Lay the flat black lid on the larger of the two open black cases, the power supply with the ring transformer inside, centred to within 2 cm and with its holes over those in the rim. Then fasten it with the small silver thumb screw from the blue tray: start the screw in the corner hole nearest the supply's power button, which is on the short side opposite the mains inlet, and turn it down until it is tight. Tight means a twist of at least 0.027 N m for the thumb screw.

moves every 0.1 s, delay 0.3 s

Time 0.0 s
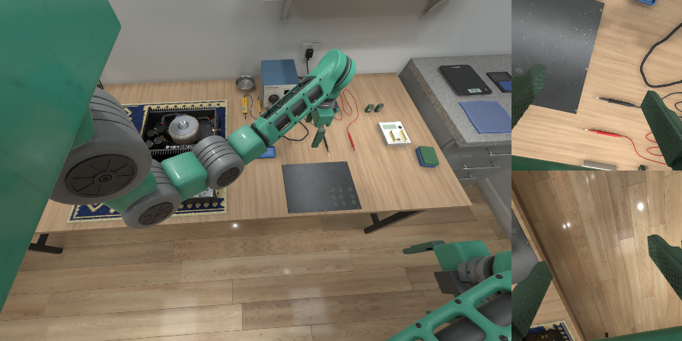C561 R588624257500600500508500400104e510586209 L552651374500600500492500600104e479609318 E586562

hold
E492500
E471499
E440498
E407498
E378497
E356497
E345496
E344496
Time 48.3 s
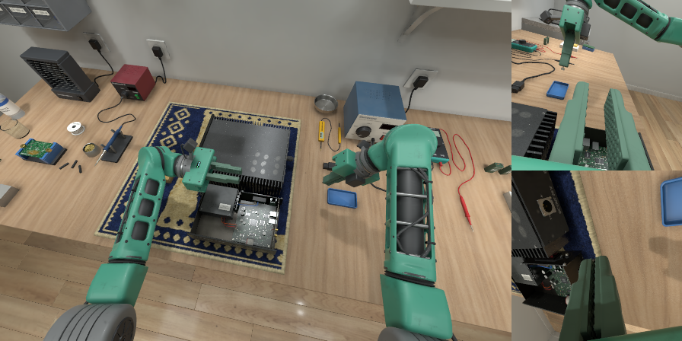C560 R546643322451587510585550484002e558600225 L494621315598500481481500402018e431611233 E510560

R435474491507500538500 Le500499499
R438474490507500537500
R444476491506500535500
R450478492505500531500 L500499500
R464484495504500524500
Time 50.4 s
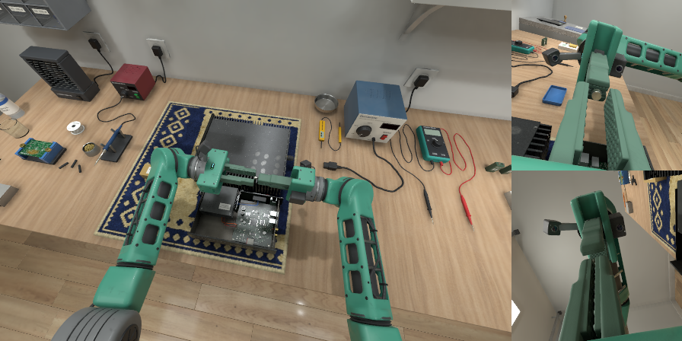C560 R497620313402500518500600500002e553613207 L503619311598500482482500402018e436610229 E510560

L500500500500500500482
hold
hold
hold
hold
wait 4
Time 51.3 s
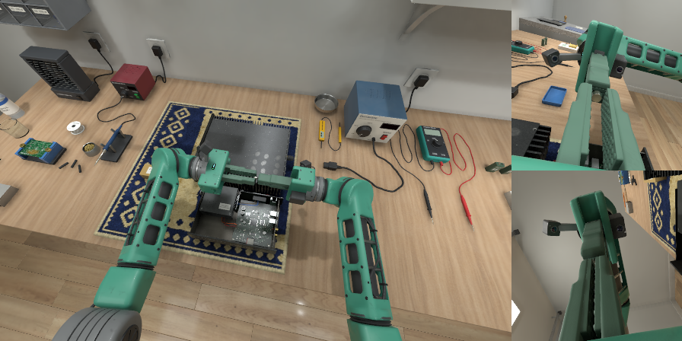C560 R497620313402500518500600500002e553613207 L504619311598500482482500402009e436610229 E510560

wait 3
R500500501500500500510
R500500501500500500508
hold
R500500500
hold
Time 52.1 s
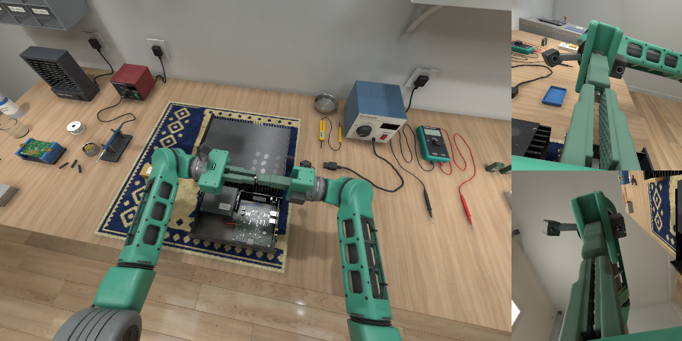C560 R497620313402500518500600500002e553613207 L504619311598500482482500402008e436610229 E510560

hold
R502500500
R505500499
R510500498 L498500500
R513500497 L495500501
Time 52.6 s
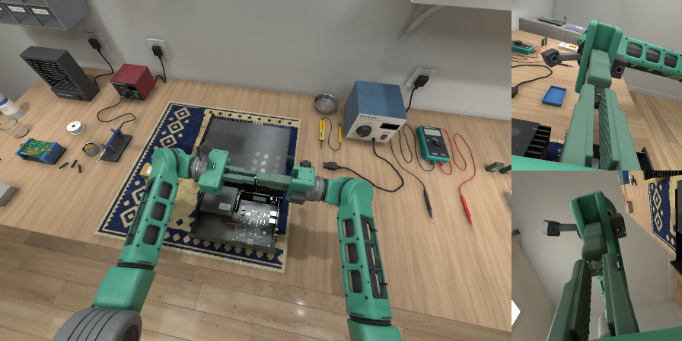C560 R497620313402500518500600500014e553613207 L504619311598500482482500402008e436610229 E510560

R514500497 L488501504500500503500
R512501498 L480504508501500508500
R508500499 L473508512503500516500
L469513517505500525500
L466517520506500532500
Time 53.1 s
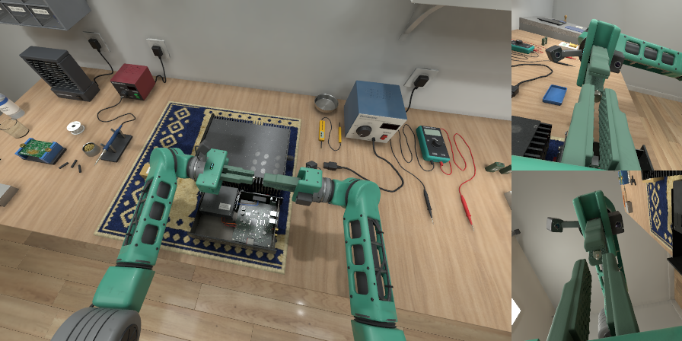C560 R502620312402500518500600500014e554613206 L502620312598501482482500402008e436609229 E510560

L463519523507500537500
L461520524508500540500
L459519525508500541500
L458518525508500541500
L457517525508500541500
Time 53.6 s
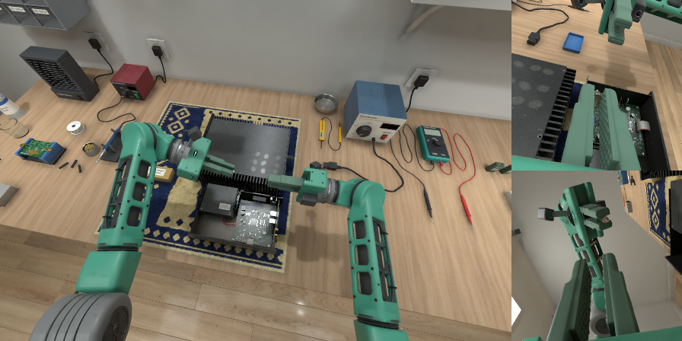C560 R504620312402500518500600500014e554613206 L486626320589542483482499402008e433603236 E510560

L457516525507500540500
L458515525507500539500
L462516522507500535500
L469519517506500528500
L480523510504500519500
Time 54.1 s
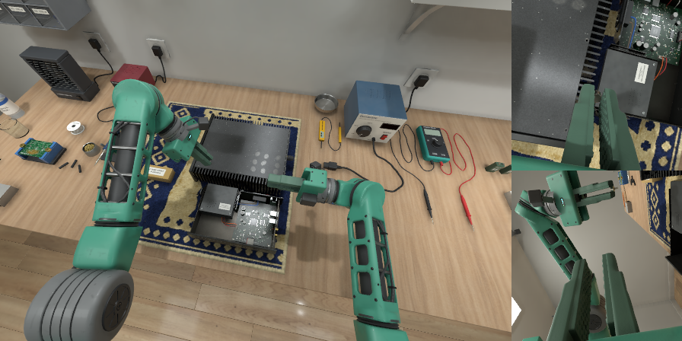C560 R504620312402500518500600500014e554614206 L465635332541591492482499402008e436595245 E510560

L490526505502501510500
L497523502501501504500
L499519500
L500511500
L501505500
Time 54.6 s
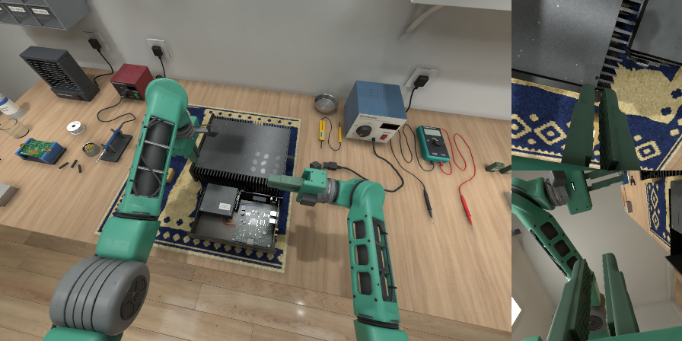C560 R504620312402500518500600500014e554613206 L452644340501600499483499401008e440598248 E510560

hold
hold
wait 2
L500501500
L500503499
L500504499
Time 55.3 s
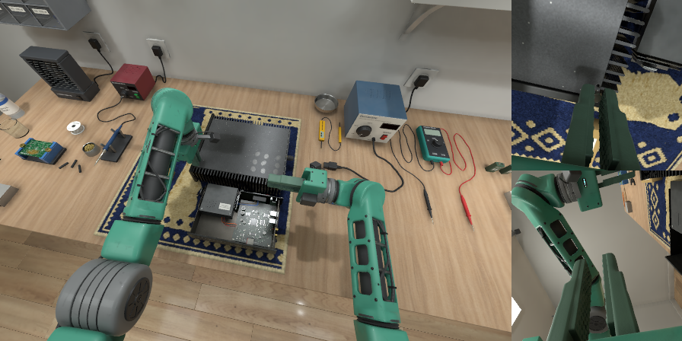C560 R504620312402500518500600500014e554613206 L451649340500600499482499402008e440600247 E510560

L501505499
hold
L500503499
L500502500
L500503500
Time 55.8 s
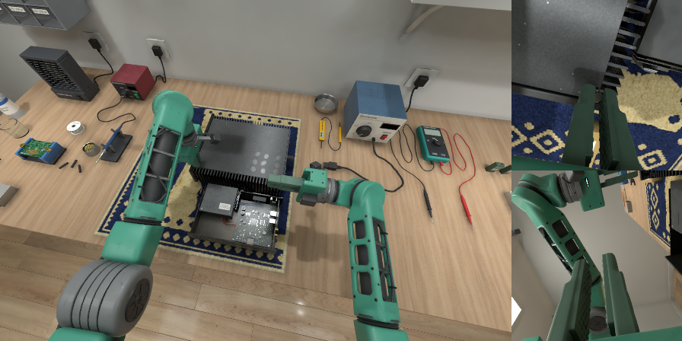C560 R504620312402500518500600500014e554613206 L452651340500600499482499402008e440601247 E510560

L500502500
hold
L500502500
L500503500
hold
L500500499
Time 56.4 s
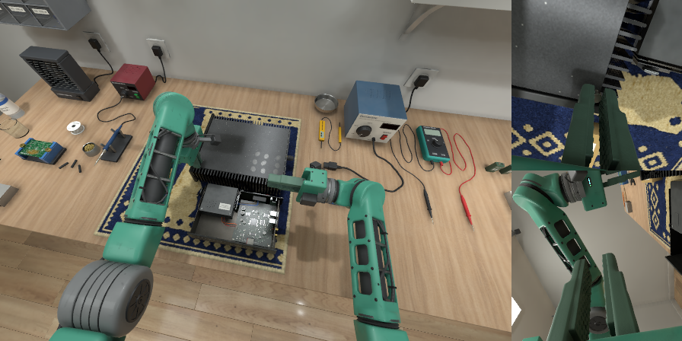C560 R504620312402500518500600500014e554613206 L452652340500600499482500402008e440601247 E510560

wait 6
L500501500
hold
L499501500
hold
hold
L499501500
hold
